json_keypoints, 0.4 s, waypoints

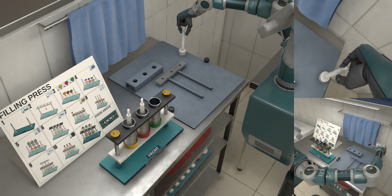R 673 -390 141, 0 0 -100, 100 -1 0, 7, tips 15 30 125, 15 62 126, 6 43 74, -10 40 66, -21 39 59. Base. Camera -121 808 1036, 48 -55 -68, -76 -65 -1
{"arm": {"points": [673.7, -389.2, 261.3, 659.6, -389.7, 141.4, 687.0, -390.0, 141.3], "thumb": [14.8, 30.3, 124.7], "index": [15.4, 61.9, 126.1], "middle": [6.4, 43.4, 74.0], "ring": [-9.8, 40.4, 66.2], "little": [-21.0, 39.2, 59.3]}, "base": [0.0, 0.0, 0.000]}

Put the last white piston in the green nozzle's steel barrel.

{"arm": {"points": [673.2, -389.4, 257.3, 662.8, -389.9, 137.3, 682.8, -390.1, 137.3], "thumb": [15.0, 36.5, 124.7], "index": [16.8, 53.0, 124.7], "middle": [6.3, 43.6, 74.1], "ring": [-9.7, 39.9, 66.0], "little": [-20.7, 39.1, 59.3]}, "base": [-0.1, 0.0, 0.000]}
